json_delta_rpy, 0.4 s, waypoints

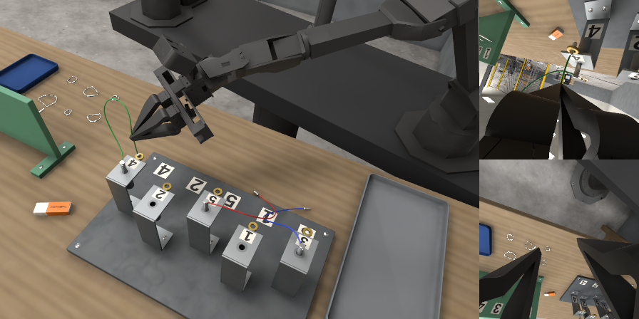R 329 -262 1051, 11 11 -99, -72 69 -1, 46. L 613 47 1014, 83 -39 -41, 39 92 -8, 0. Camera 833 384 1408, -55 -34 -76, -59 80 6

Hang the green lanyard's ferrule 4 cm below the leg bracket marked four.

{"right": {"position": {"x": 0.0, "y": 0.1, "z": 0.0}, "rotation": {"roll": -0.1, "pitch": -0.1, "yaw": 0.1}}, "left": {"position": {"x": 1.2, "y": 0.1, "z": -29.4}, "rotation": {"roll": -0.2, "pitch": 0.1, "yaw": 0.1}}}
